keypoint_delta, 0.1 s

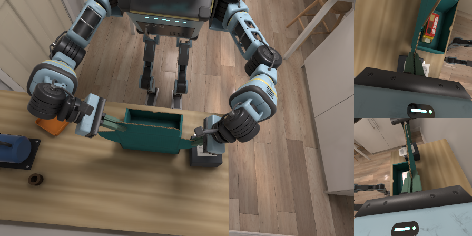R -120 623 236, 81 58 -8, -9 -1 -100, 2. L 115 701 216, -45 89 3, 7 0 100, 2. Base. Camera 888, 7 92 40, 100 -8 0

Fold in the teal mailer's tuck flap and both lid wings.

R501503514498500477499495487 L500501500499500495500500504
